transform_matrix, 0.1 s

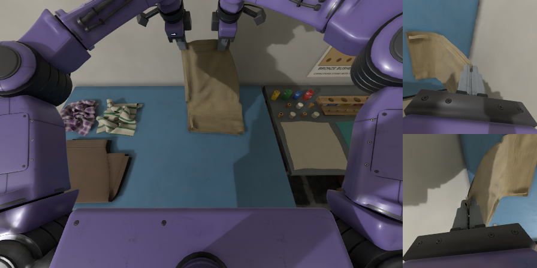R 667 -74 1134, 41 3 -91, -91 0 -41, 8. L 666 68 1134, 41 -9 -91, 91 0 41, 4. Base. Head 0 60. Camera 119 0 1434, 50 0 -87, 0 -100 0
right matrix: 0.009 -0.913 0.408 0.667 -0.999 0.005 0.032 -0.074 -0.031 -0.408 -0.912 1.134; gripper: 0.008
left matrix: 0.038 0.912 0.408 0.666 0.996 -0.001 -0.090 0.068 -0.081 0.410 -0.908 1.134; gripper: 0.004
base: 0.000 0.000 0.000
head: 0.000 1.047

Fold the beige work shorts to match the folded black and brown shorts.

right matrix: 0.016 -0.923 0.383 0.628 -0.999 -0.003 0.035 -0.074 -0.031 -0.384 -0.923 1.133; gripper: 0.004
left matrix: 0.036 0.922 0.384 0.629 0.996 -0.001 -0.090 0.069 -0.082 0.386 -0.919 1.132; gripper: 0.001
